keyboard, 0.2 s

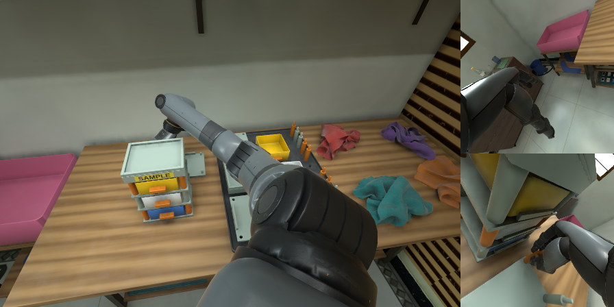R -240 578 578, -3 100 0, -79 -3 -61, 8, tips 17 34 123, 24 57 124, 6 60 124, -14 43 56. L -461 411 -133, 0 100 0, 87 0 -49, 96, tips 17 13 122, 29 -106 123, 6 -107 125, -18 -107 121. Base. Head -61 42. Camera 655, 0 67 74, 100 0 0

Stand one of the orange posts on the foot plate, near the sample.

R> f5 x8
